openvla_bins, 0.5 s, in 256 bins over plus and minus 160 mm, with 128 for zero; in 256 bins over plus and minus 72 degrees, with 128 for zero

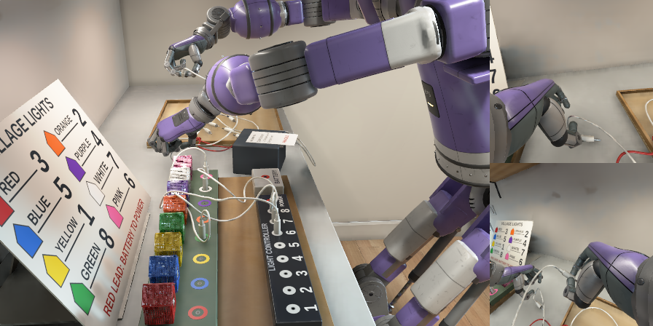R -165 -222 1217, 3 96 -28, -96 -5 -28, 0, tips 19 36 106, 19 55 107, 7 45 63, -10 43 55. L -174 -29 1121, -12 67 73, 95 -13 28, 19, tips 17 -23 106, 17 -71 108, 6 -44 74, -10 -40 66. Base. Camera 465, -1 -92 -40

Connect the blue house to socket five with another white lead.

126 159 74 88 158 144 0 127 128 128 128 128 128 128 128 128 128 128 128 147 42 93 150 109 119 51 128 128 128 128 128 128 128 128 128 128 128 128 128 128 128
